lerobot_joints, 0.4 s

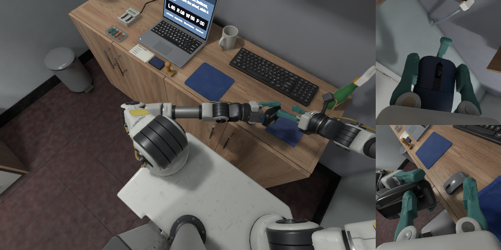R joints 47 49 47 118 -125 -33 -117, 459 -44 198, 23 83 -50, 86 -42 -30, 72. L joints 86 127 59 129 -141 2 -49, 433 -8 181, 61 -79 1, 46 37 81, 56. Torso joints 713. Camera -11 37 791, 32 25 -91, 62 -78 0
{"right_j1.pos": 46.9, "right_j2.pos": 48.7, "right_j3.pos": 47.2, "right_j4.pos": 118.3, "right_j5.pos": -124.6, "right_j6.pos": -32.5, "right_j7.pos": -116.5, "right_grip.pos": 100, "left_j1.pos": 85.5, "left_j2.pos": 126.8, "left_j3.pos": 58.8, "left_j4.pos": 129.1, "left_j5.pos": -141.5, "left_j6.pos": 2.3, "left_j7.pos": -49.2, "left_grip.pos": 78, "t1.pos": 712.8}

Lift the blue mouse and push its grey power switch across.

{"right_j1.pos": 45.2, "right_j2.pos": 50.2, "right_j3.pos": 46.8, "right_j4.pos": 116.9, "right_j5.pos": -124.5, "right_j6.pos": -31.6, "right_j7.pos": -116.6, "right_grip.pos": 100, "left_j1.pos": 85.5, "left_j2.pos": 126.9, "left_j3.pos": 58.9, "left_j4.pos": 129.2, "left_j5.pos": -141.5, "left_j6.pos": 2.6, "left_j7.pos": -49.2, "left_grip.pos": 65, "t1.pos": 712.8}
